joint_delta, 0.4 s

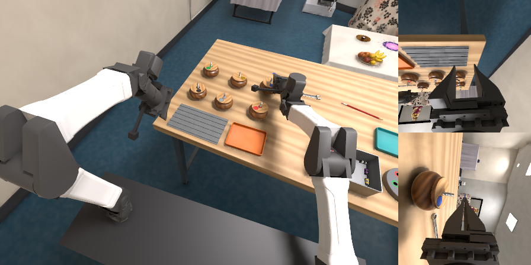R joints 15 68 51 -19 101 92, 785 -96 951, 98 7 -18, 18 0 98, 1. L joints 2 -6 112 46 91 2, 379 291 975, 47 0 -88, 0 100 0, 40. Camera 22 22 1495, 54 18 -83, 31 -95 0

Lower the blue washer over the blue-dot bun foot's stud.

R500502501501500500499
